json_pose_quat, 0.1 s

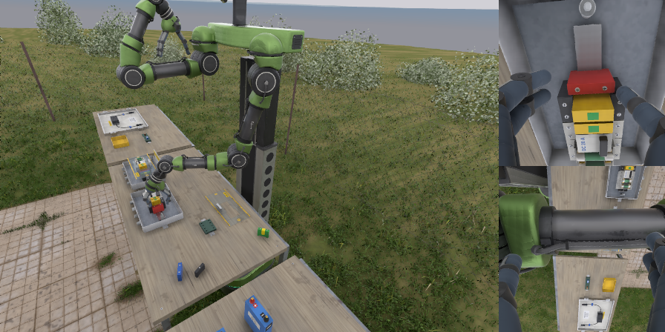R 241 -241 1631, 0 0 -100, 100 0 0, 126, tips 0 -75 146, 12 74 147, -12 74 147. L 512 -51 955, -2 -1 -100, 95 -31 -2, 69, tips 0 46 145, 12 -40 146, -12 -41 147. Base. Camera 814 943 1800, -58 -62 -54, -75 66 4
{"right": {"position": [0.241, -0.241, 1.631], "rotation": [0.001, -0.707, -0.707, 0.001], "gripper": 0.126, "thumb": [0.000, -0.075, 0.146], "index": [0.012, 0.074, 0.147], "middle": [-0.012, 0.074, 0.147]}, "left": {"position": [0.512, -0.051, 0.955], "rotation": [0.002, -0.809, -0.587, 0.014], "gripper": 0.069, "thumb": [0.000, 0.046, 0.145], "index": [0.012, -0.040, 0.146], "middle": [-0.012, -0.041, 0.147]}, "base": [0.000, 0.000, 0.000]}

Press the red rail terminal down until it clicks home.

{"right": {"position": [0.240, -0.241, 1.631], "rotation": [0.000, -0.707, -0.707, 0.001]}, "left": {"position": [0.483, -0.049, 0.956], "rotation": [0.003, -0.786, -0.618, 0.001], "gripper": 0.067, "thumb": [0.000, 0.044, 0.145]}}
